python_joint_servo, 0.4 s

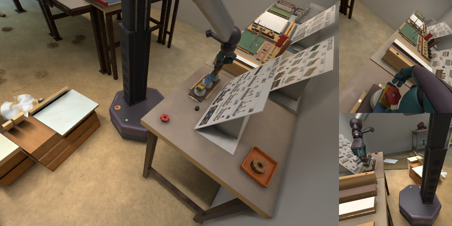R joints 29 89 52 95 135 -30 104, 433 188 921, 0 0 -100, -26 96 0, 55, tips 14 12 124, 24 82 125, 7 81 125, -10 40 62, -22 40 56. Torso joints 926. Base. Camera 794 -542 1412, -40 48 -78, 61 77 17
arm.servo_j([0.509, 1.560, 0.905, 1.656, 2.352, -0.531, 1.810])
arm.gripper.move(0.055)
arm.move_thumb(0.014, 0.012, 0.124)
arm.move_index(0.024, 0.082, 0.125)
arm.move_middle(0.007, 0.081, 0.125)
arm.move_ring(-0.010, 0.040, 0.062)
arm.move_little(-0.022, 0.040, 0.056)
torso.move(0.926)
base.move(0.000, 0.000, 0.000)

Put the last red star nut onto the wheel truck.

arm.servo_j([0.512, 1.545, 0.910, 1.668, 2.355, -0.534, 1.817])
arm.gripper.move(0.053)
arm.move_index(0.024, 0.081, 0.125)
arm.move_middle(0.006, 0.080, 0.125)
arm.move_ring(-0.010, 0.040, 0.065)
arm.move_little(-0.022, 0.040, 0.058)
